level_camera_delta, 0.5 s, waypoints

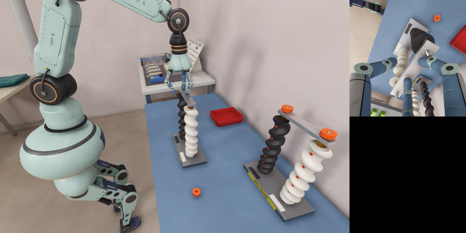R 7 283 621, -1 100 -1, 98 1 21, 46, tips 0 -31 147, 27 15 146, -27 15 146. Base. Camera 619, -4 56 83, 100 7 0

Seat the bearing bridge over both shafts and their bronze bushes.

R500500500500500500501t500500500i501500501m500500500 B500500500
